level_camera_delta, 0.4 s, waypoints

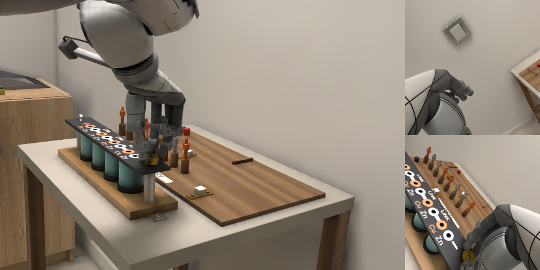R -68 238 702, 0 100 0, 49 0 87, 18, tips 16 33 135, 26 66 136, 7 68 136, -11 43 71. L -364 37 1229, 0 100 0, -81 0 -59, 104, tips 9 10 133, 25 -112 135, 6 -113 135, -11 -113 131. Base. Camera 343, 2 28 96, 100 -7 0

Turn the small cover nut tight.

R501501501500500501482t505536484i497483494m499483492r500501497 L500501501 B500500500
